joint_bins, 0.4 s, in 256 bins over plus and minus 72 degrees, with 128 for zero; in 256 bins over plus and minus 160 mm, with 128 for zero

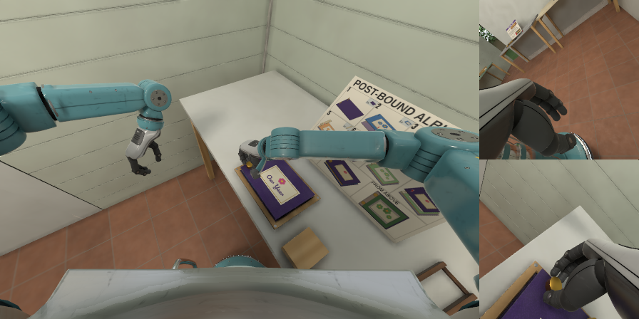R joints 77 32 -94 112 39 -61 57, 459 -35 884, 0 -1 -100, 82 57 -1, 24, tips 15 27 125, 24 66 125, 6 66 126. L joints 97 38 -107 87 102 -108 -162, 431 287 928, 0 0 -100, 86 -52 0, 33, tips 15 -23 124, 24 -70 125, 7 -71 126. Torso joints 315. Base. Head 0 54. Camera 138 0 1360, 58 0 -81, 0 -100 0

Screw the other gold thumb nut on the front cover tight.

145 128 112 108 201 163 26 79 128 127 128 128 128 128 128 129 128 128 128 128 128 128 128 128 87 128 128 128 128 128 128 128 128 128 127 128 128 128 128 128
